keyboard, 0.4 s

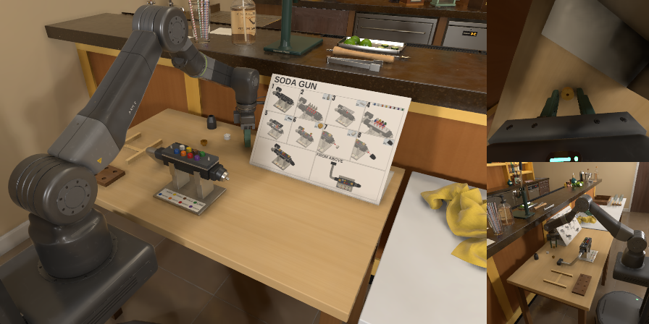R 2 613 1104, 0 100 0, 6 0 -100, 34. Base. Camera 1416, -1 54 84, 100 2 0

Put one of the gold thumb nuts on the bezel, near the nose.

> a1 r3 x34
